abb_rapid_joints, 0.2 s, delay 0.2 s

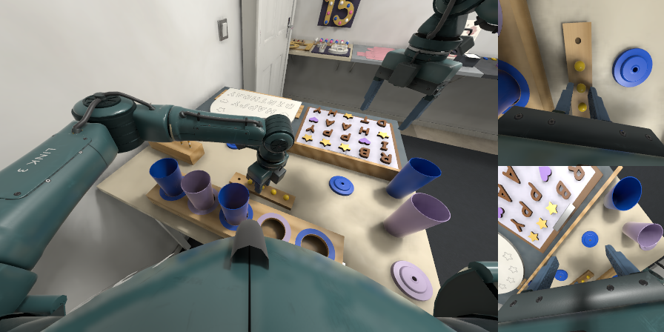R joints 126 55 -114 91 -70 96 -87, 472 -327 1084, 1 0 -100, -87 -50 0, 88. L joints 87 6 -97 95 81 -87 136, 402 -40 884, 9 8 -99, 72 -70 1, 28. Torso joints 374. Base. Head 0 48. Camera 108 0 1300, 67 0 -74, 0 -100 0
T_ROB_R: MoveAbsJ [125.9,55.2,-114.0,91.4,-70.5,95.7,-87.1], vmax, fine, tool0;
T_ROB_R: g_MoveTo 88.2;
T_ROB_L: MoveAbsJ [87.1,5.7,-97.3,94.6,81.3,-87.3,135.7], vmax, fine, tool0;
T_ROB_L: g_MoveTo 28.2;
Set_torso [373.6];
Set_base [0.0,0.0,0.0];
Set_head [0.1,48.1];

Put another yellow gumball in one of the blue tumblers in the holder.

T_ROB_L: MoveAbsJ [86.4,5.4,-97.9,94.3,80.6,-87.0,135.8], vmax, fine, tool0;
Set_base [0.0,-0.1,0.0];
Set_head [0.2,48.0];
